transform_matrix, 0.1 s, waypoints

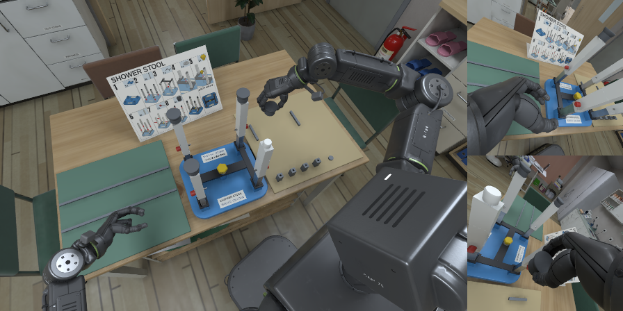R 479 -225 1090, 5 2 -100, 61 79 5, 28, tips 13 18 104, 20 59 105, 6 58 105, -9 35 47, -18 35 43. L 462 276 997, -35 -83 -44, -91 17 39, 36, tips 13 -15 104, 19 -63 106, 5 -64 105, -8 -34 55, -18 -33 50. Base. Camera 182 183 1683, 35 -31 -88, -63 -77 2
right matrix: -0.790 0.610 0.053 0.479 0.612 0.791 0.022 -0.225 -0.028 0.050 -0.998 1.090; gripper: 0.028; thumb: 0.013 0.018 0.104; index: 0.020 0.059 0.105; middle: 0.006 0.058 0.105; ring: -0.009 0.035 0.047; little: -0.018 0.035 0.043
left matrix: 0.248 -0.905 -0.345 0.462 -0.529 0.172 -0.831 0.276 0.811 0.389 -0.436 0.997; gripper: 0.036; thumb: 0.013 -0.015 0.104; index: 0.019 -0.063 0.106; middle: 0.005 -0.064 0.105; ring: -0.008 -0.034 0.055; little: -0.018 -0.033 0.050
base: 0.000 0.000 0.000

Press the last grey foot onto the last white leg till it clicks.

right matrix: -0.896 0.443 0.032 0.428 0.444 0.896 0.021 -0.164 -0.020 0.033 -0.999 1.144; gripper: 0.014; thumb: 0.015 0.033 0.101; index: 0.019 0.052 0.103; middle: 0.005 0.051 0.102; ring: -0.008 0.034 0.048; little: -0.018 0.036 0.042
left matrix: 0.258 -0.902 -0.345 0.462 -0.523 0.170 -0.835 0.276 0.812 0.396 -0.428 0.997; gripper: 0.037; thumb: 0.013 -0.014 0.104; little: -0.017 -0.033 0.050
base: 0.000 0.000 -0.001
